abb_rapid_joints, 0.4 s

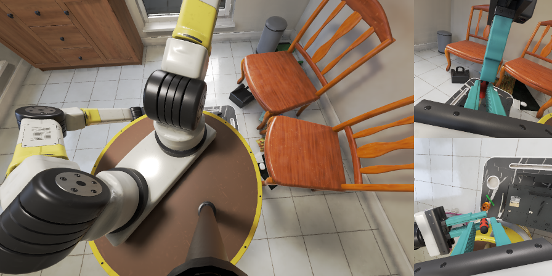R joints 65 56 15 128 17 0 -49, 347 -331 653, 14 31 -94, -40 -85 -34, 34. L joints 5 105 35 86 37 28 25, 353 -320 616, -39 -85 -34, -91 42 0, 14. Camera -100 -45 1375, 23 -28 -93, -77 -64 0
T_ROB_R: MoveAbsJ [65.0,55.8,14.8,128.3,17.5,-0.5,-49.4], vmax, fine, tool0;
T_ROB_R: g_MoveTo 34.3;
T_ROB_L: MoveAbsJ [5.1,105.2,34.9,86.1,36.7,28.3,25.3], vmax, fine, tool0;
T_ROB_L: g_MoveTo 14.3;

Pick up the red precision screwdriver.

T_ROB_R: MoveAbsJ [64.9,56.0,14.7,128.2,17.5,-0.4,-49.4], vmax, fine, tool0;
T_ROB_R: g_MoveTo 0.3;
T_ROB_L: g_MoveTo 0.0;
